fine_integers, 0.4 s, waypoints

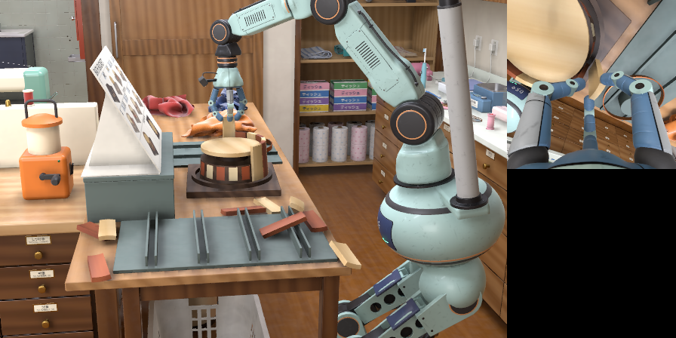R 460 -252 172, -2 7 -100, 10 -99 -7, 30, tips 0 -19 143, 24 10 145, -23 8 145. Base. Camera 464 1737 633, -4 -95 -30, -100 4 0
46031,-25203,17158,-30642,-1522,272,2967,0,-1861,14288,2391,956,14514,-2271,817,14521,0,0,0

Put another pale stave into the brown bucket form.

46014,-24981,15548,-30811,-313,77,1512,0,-1771,14275,1182,725,14066,-1160,654,14081,-6,18,0
